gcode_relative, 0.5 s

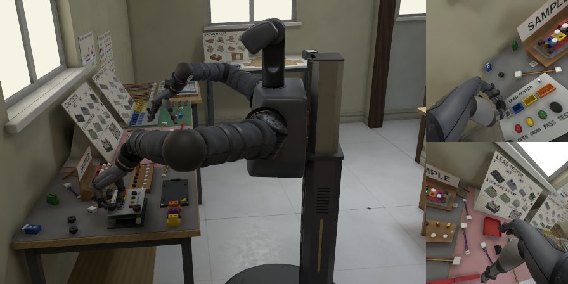R 489 -226 172, 0 0 -100, 97 -26 0, 96, tips 15 -12 123, 21 106 124, 4 106 125, -13 107 122, -28 104 102. L 519 275 71, 0 0 -100, -98 -20 0, 17, tips 15 -30 124, 23 -63 125, 7 -61 125, -10 -40 64, -21 -39 58. Base. Camera 35 1300 659, 15 -92 -35, -99 -15 -4

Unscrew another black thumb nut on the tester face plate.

T2 G91 G1 X-0.5 Y0.1 Z0.0 A-0.1 B0.0 C28.1 S1.8
T2 M100 (thumb) -0.1 -1.9 -0.2
T2 M100 (index) -0.1 0.8 -1.0
T2 M100 (ring) 0.1 0.0 -4.0
T2 M100 (little) -0.2 -0.8 -3.1
